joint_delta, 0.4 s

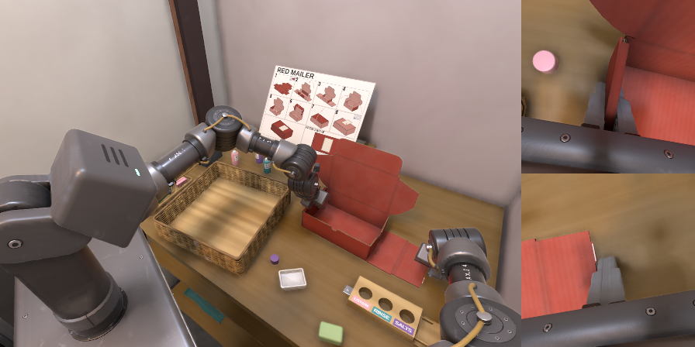R joints 92 10 -114 52 -46 0 -58, 779 -146 15, 49 14 -86, 27 -96 0, 0. L joints 99 23 -115 87 -63 -22 -11, 681 234 32, 51 14 -85, 28 -96 0, 9. Torso joints 665. Base. Camera 132 -267 751, 42 66 -62, 82 -57 -5

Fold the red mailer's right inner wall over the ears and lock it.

R496484502490496500506501 L487499493495514487494497 T499 B500500500
